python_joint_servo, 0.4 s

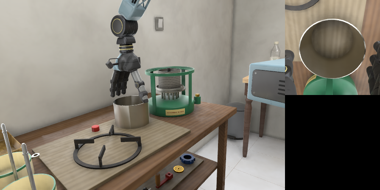R joints -28 41 0 100 0 39 12, 665 317 139, 0 0 -100, 96 26 0, 152, tips 0 -93 176, 30 91 178, 0 91 178, -30 91 178. Torso joints 542. Camera -122 626 358, 88 -41 -26, -44 -90 -6
arm.servo_j([-0.485, 0.721, -0.003, 1.744, 0.000, 0.680, 0.215])
arm.gripper.move(0.152)
arm.move_thumb(0.000, -0.093, 0.176)
arm.move_index(0.030, 0.091, 0.178)
arm.move_middle(0.000, 0.091, 0.178)
arm.move_ring(-0.030, 0.091, 0.178)
torso.move(0.542)

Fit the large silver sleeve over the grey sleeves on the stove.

arm.servo_j([-0.483, 0.753, -0.002, 1.745, -0.001, 0.646, 0.214])
arm.gripper.move(0.145)
arm.move_thumb(0.000, -0.084, 0.176)
arm.move_index(0.030, 0.082, 0.178)
arm.move_middle(0.000, 0.082, 0.178)
arm.move_ring(-0.030, 0.082, 0.178)
